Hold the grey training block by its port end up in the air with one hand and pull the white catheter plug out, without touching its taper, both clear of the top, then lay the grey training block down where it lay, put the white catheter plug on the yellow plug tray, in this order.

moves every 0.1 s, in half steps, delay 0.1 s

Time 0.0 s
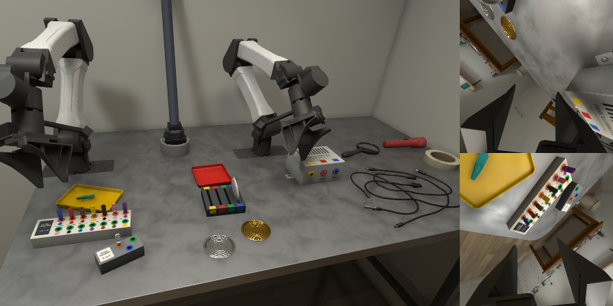C529 R413603385520580444587459473075 L556604433518565426560552561075

hold
R504498500500492502500 L485496490500510498500
R510494501499480506460 L462492477503528494483
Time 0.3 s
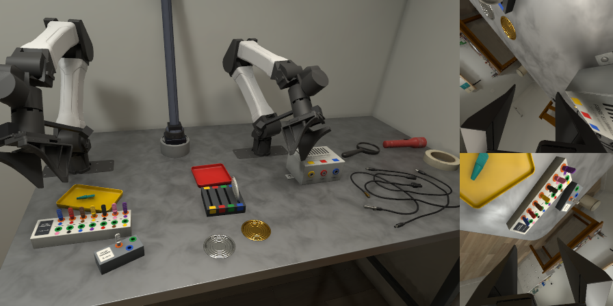C529 R413603385521580444588459475075 L555604432516565426561552560075

R516490500497466508460 L440484461503546490500
R524484499495454509473 L426476447504558486500
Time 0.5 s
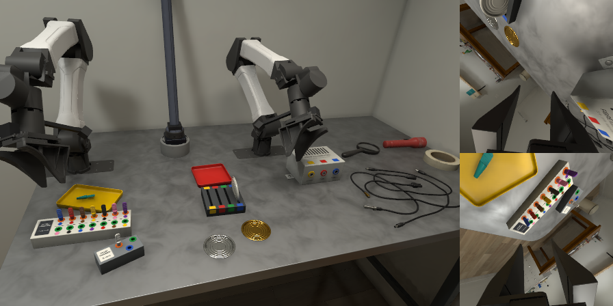C529 R414603385526580446592462487026 L547603428504567426573549548058

R526480499493448511500 L415478437502564484500
R528480499493446511500 L405482434502566484500
